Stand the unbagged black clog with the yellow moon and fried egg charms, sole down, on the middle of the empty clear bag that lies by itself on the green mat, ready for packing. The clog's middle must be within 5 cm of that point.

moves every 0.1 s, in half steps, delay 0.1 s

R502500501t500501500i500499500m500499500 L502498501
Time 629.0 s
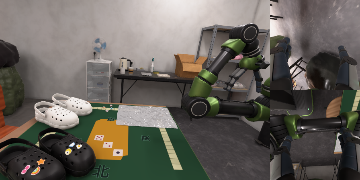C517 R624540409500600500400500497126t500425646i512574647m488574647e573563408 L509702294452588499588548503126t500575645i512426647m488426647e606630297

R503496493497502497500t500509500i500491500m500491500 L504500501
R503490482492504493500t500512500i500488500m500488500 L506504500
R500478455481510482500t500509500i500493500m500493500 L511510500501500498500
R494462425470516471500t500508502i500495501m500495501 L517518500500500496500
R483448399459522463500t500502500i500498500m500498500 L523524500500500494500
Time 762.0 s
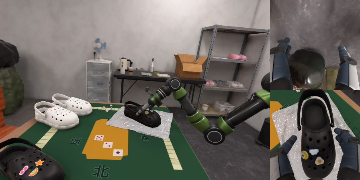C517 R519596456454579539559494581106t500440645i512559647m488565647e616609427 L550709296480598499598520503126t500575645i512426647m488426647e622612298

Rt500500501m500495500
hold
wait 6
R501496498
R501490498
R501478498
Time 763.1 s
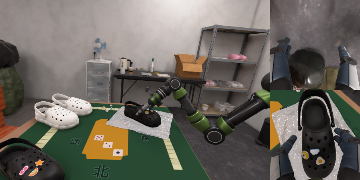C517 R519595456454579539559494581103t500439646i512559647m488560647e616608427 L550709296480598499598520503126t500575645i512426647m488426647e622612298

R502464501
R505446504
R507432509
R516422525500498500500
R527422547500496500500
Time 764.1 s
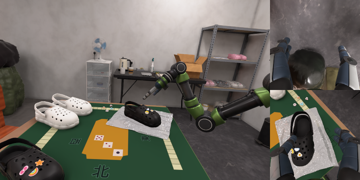C517 R529576473450580534553497585103t500439646i512559647m488560647e610600441 L550709296480598499598520503126t500575645i512426647m488426647e622612298

R553546580495486502500
R544560559497490501500
R531564537497492501500
R520556516
R509542504500498500500
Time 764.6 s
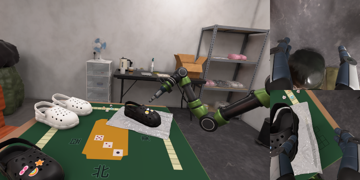C517 R539587488446580527544500590103t500439646i512559647m488560647e622604449 L550708296480598499598520503126t500575645i512426647m488426647e622612298

R504522500
hold
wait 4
R501498496
hold
hold
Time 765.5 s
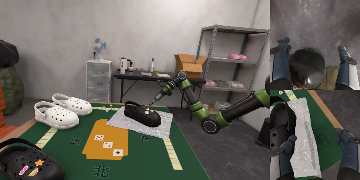C517 R539592488446580527544500590103t500439646i512559647m488560647e624607448 L550709296480598499598520503126t500575645i512426647m488426647e622612298

hold
R503500499t500505500i500494500m500495500
R503502499t500511500i500488500m500488500
R503510499499498497500t500511500i500488500
R501516496t500511500i500488500m500488500
R502524494498494495500t500511500i500488500m500488500
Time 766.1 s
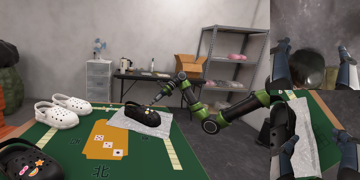C517 R539593488446580526544500590085t500448646i512550647m488551647e625607447 L550709296480598499598520503126t500575645i512426647m488426647e622612298

R501528492497492492500t500511500i500488500m500488500
R502530488495492490500t500511500i500490500m500489500
R503528486495492490500t500505500i500495500m500495500
R503528486t500505500i500497500m500496500
R502526488t500506498i500495499m500495499
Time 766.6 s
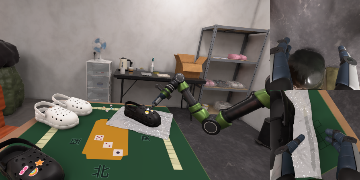C517 R540600486450584521539500592055t500463646i512535647m488535647e625608446 L550709296480598499598520503126t500575645i512426647m488426647e622612298

R504522491t500502500i500498500m500498500
R503518493
R501514496
R501512498
R503508499
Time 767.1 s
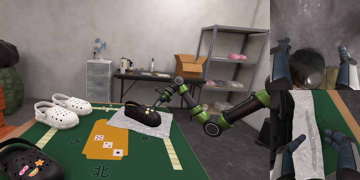C517 R540604484451585520538500592050t500466646i512533647m488533647e627609445 L550708296480598499598520503126t500575645i512426647m488426647e622612298

R503504499
hold
hold
R501500498499500497500
R501502498499502497500
R501504498497506492500
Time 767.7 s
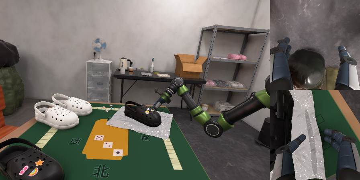C517 R540606484451585520538500592050t500466646i512533647m488533647e627610444 L550709296480598499598520503126t500575645i512426647m488426647e622612298

R501504498495508490500
R499504497495510490500
R498504499495510490500
R498502499497508492500
R500502500498504495500
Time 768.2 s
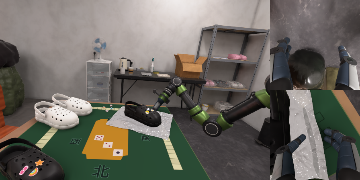C517 R540608484458589520544500590050t500466646i512533647m488533647e625608444 L550709296480598499598520503126t500575645i512426647m488426647e622612298

R503502499499502497500
R503500499
hold
hold
R503500499500502500500t500506500i500495500m500495500
hold
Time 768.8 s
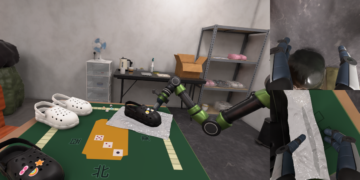C517 R539608484461590520545500589050t500466646i512533647m488533647e624608445 L550709296480598499598520503126t500575645i512426647m488426647e622612298

Rt500506500i500495500m500495500
Rt500506500i500495500m500495500
R501500496t500506500i500495500m500494500
R500500496498500499500t500506500i500495500
Rt500506499i500495500
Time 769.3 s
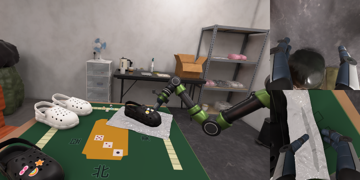C517 R539608485461590521546499589035t500476646i512525647m488531647e624608445 L550708296480598499598520503126t500575645i512426647m488426647e622612298

Rt500506499i500495500m500498499
Rt500506500i500495500
R500502494i500495500m500498499
Rt500504500i500495500m500499500
Rt500505500i500495500m500499500
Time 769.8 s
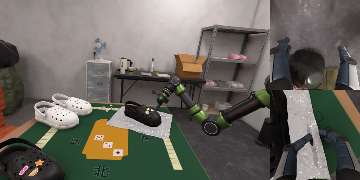C517 R539608484462590520546500589025t500484646i512518647m488533647e624608445 L550709296480598499598520503126t500575645i512426647m488426647e622612298

Rt500505500i500495500m500499500
Rt500505500i500495500
Rt500505500i500495500m500499500
Rt500505500i500495500
Rt500505500i500494500
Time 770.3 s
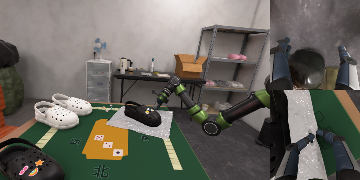C517 R539608484462590520546500589015t500491646i512511647m488534647e624608445 L550708296480598499598520503126t500575645i512426647m488426647e622612298

Rt500506500i500494500
Rt500506500i500493499
Ri500492499
Ri500492499
Rt500506497i500494497m500495499
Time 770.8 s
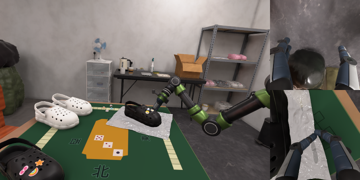C517 R539608484462590520546500589006t500497646i512506648m488534647e624608445 L550709296480598499598520503126t500575645i512426647m488426647e622612298

Rt500511494i500491495m500490498
Rt500515492i500488494m500487498
Rt500513493
hold
Rt500509495
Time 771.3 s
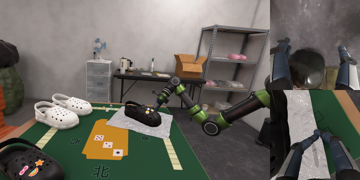C517 R539608484462590520546500589000t500503644i512505647m488528646e624608445 L550708296480598499598520503126t500575645i512426647m488426647e622612298

R501498498t500501498i500495496m500495499
R501494498t500482502i500511499m500501500
R501492498t500467502i500522499m500505500
R501490498t500471502m500507501
R503490499t500478501i500520501
R503488499498500499500t500490500
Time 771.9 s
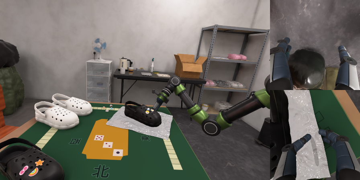C517 R539607484462590520546500589033t500476646i512521646m488531646e624608445 L550709296480598499598520503126t500575645i512426647m488426647e622612298

R502486501491502496500i500507500
R501484503485502494500
R502484505479504494500
R502486505475504493500
R502488505475504493500
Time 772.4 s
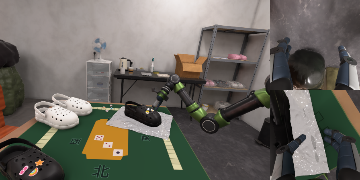C517 R539605484465593511548507588050t500466646i512533647m488533647e621604449 L550709296480598499598520503126t500575645i512426647m488426647e622612298

R503492508476502491500
R503498508478502491500
R503504503479502492500
R502508501487502495500
R503510499493502497500
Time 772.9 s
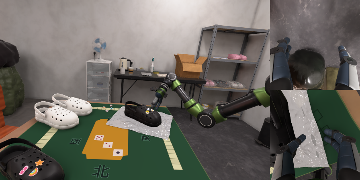C517 R540604486470595496550519585050t500466646i512533647m488533647e619600453 L550708296480598499598520503126t500575645i512426647m488426647e622612298

R503508499
R503506499
hold
hold
hold
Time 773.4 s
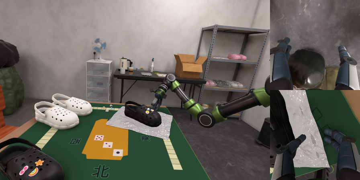C517 R540606486472596493551521583050t500466646i512533647m488533647e620600454 L550709296480598499598520503126t500575645i512426647m488426647e622612298

R498496493t500498500i500502500m500502500
R496494488t500489500i500510500m500511500
R494492487t500481500i500518500m500519500
R498494489t500475500i500525500m500525500
R497494490
R499496491t500490499
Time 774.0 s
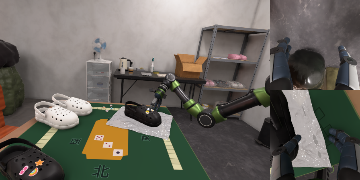C517 R539606484472596493551521584084t500448646i512550647m488550647e619600453 L550709296480598499598520503126t500575645i512426647m488426647e622612298

R498496493m500508499
R498496493m500506499
R497496492m500505499
R497496492
R497496492t500499500m500499500
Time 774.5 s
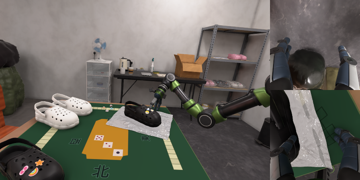C517 R538605483472596493551521583105t500439645i512560647m488562646e619600452 L550708296480598499598520503126t500575645i512426647m488426647e622612298

R498496493
R499496491
R499496491
R497494490
R497494492m500499500
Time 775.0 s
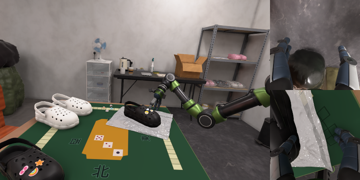C517 R537605481472596493551521583105t500439646i512560647m488561646e618600452 L550708296480598499598520503126t500575645i512426647m488426647e622612298

R498496493
R498498493
hold
Rt500499500
hold
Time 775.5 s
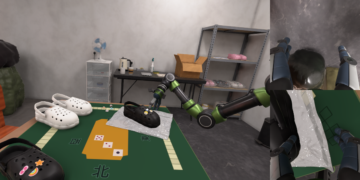C517 R536605480472596493551521583105t500439646i512560647m488561646e618600451 L550708296480598499598520503126t500575645i512426647m488426647e622612298

hold
R500498494t500502500i500497500m500496500
R499500491502498501500t500511500i500489500m500488500
R497500490t500511500i500488500m500487500
R499500491499496502500t500511500i500488500m500487500
R498500493t500512500i500488500m500489500
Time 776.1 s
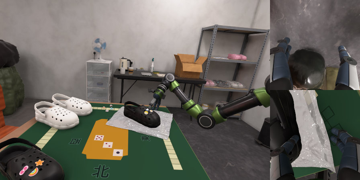C517 R536605479471595493550521584083t500448646i512549647m488548646e618601451 L550709296480598499598520503126t500575645i512426647m488426647e622612298

R498502493t500511500i500495500m500494500
R498502493502498501500t500505500i500495500m500496500
R499504491502496501500t500505500i500497500m500498500
Rt500503500i500498500m500498500
R500506494500496500500t500508500i500495500m500494500
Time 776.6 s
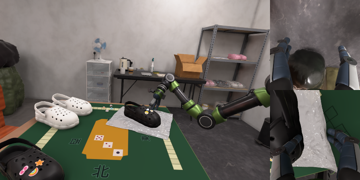C517 R535605477470595492548522585069t500455645i512541647m488541646e618601450 L550709296480598499598520503126t500575645i512426647m488426647e622612298

R498506493t500513499i500491499m500490499
R499500491t500514499i500489499m500489499
R499496491502498501500t500497500i500503500m500504500
R501498492m500507501
hold
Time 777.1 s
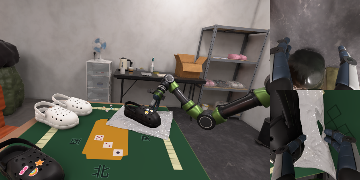C517 R535606476470595492546522586054t500465645i512535646m488535646e618601450 L550708296480598499598520503126t500575645i512426647m488426647e622612298

hold
hold
R501496498t500498501
hold
hold
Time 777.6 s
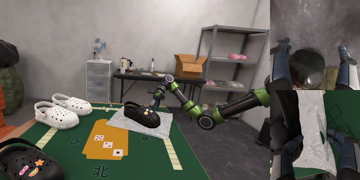C517 R534606476470595492546522586064t500459646i512540647m488540647e618601449 L550709296480598499598520503126t500575645i512426647m488426647e622612298

Rt500499500
hold
R503498499t500504500i500495500m500495500
R504498501499500502500t500505500
R505500504i500495500m500495500
R504500506t500505500i500495500m500495500
R506500507t500505500i500495500m500495500
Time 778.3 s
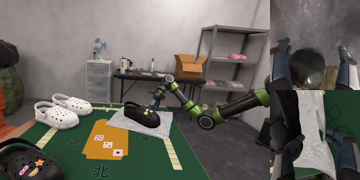C517 R535606476469595491546523586055t500463646i512535647m488535647e618601450 L550709296480598499598520503126t500575645i512426647m488426647e622612298

R504500506503500499500t500505500i500495500m500495500
R505498504t500506500i500495500m500495500
R505498504t500506500i500495500m500495500
R505498504503500499500t500506500i500495500m500494500
R504500506t500506500i500495500m500495500
